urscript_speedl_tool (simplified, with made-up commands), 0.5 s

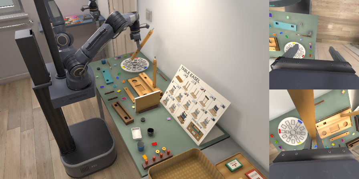R 7 661 1338, 15 99 -4, 10 -5 -99, 15. L -334 580 1597, 0 100 0, -41 0 91, 110. Base. Camera 911, -2 62 79, 100 4 0

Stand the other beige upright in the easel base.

right: speedl(in_tool([0.026, 0.074, 0.068, -0.33, 0.46, 0.99]), a=5)
right: rq_move(255)
left: speedl(in_tool([0.000, 0.000, 0.000, 0.00, 0.00, 0.00]), a=5)
left: rq_move(0)
set_base([0.000, 0.000, 0.000])
